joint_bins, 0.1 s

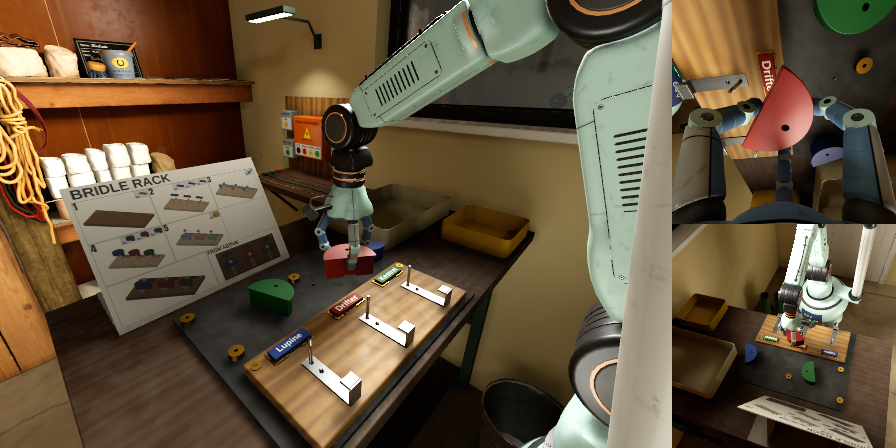R joints -12 2 108 -3 58 37, 394 78 134, 0 0 -100, 91 -41 0, 54, tips 0 -35 146, 30 18 146, -30 18 146. Torso joints 132. Base. Camera -48 410 446, 75 -52 -41, -56 -83 0

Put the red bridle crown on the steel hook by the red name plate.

125 123 134 127 127 98 71 128 128 128 128 128 128 128 128 128 128 128 128 128
